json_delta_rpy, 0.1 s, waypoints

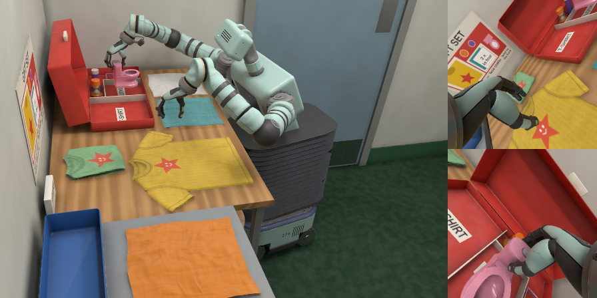R 675 -313 928, 0 0 -100, 100 -8 0, 30, tips 12 16 105, 17 58 105, 3 59 105. L 619 205 953, 0 0 -100, -90 43 0, 45, tips 13 -11 105, 18 -68 105, 4 -69 105. Base. Camera 1082 1424 1671, -41 -73 -55, -89 44 7

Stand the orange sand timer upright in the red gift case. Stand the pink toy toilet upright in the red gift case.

{"right": {"position": {"x": 0.2, "y": -0.9, "z": -0.3}, "grip": 0.19, "thumb": {"thumb_x": 1.2, "thumb_y": 17.7, "thumb_z": -3.8}, "index": {"index_x": -0.5, "index_y": -11.2, "index_z": -2.9}, "middle": {"middle_x": 0.3, "middle_y": -5.6, "middle_z": -1.7}}, "left": {"position": {"x": 0.2, "y": -0.9, "z": 0.1}, "thumb": {"thumb_x": -0.1, "thumb_y": 0.5, "thumb_z": -0.8}, "index": {"index_x": 0.0, "index_y": 0.2, "index_z": 0.0}, "middle": {"middle_x": 0.0, "middle_y": 0.2, "middle_z": 0.0}}, "base": {"forward": -21.1, "left": 30.4, "turn_left": -3.1}}
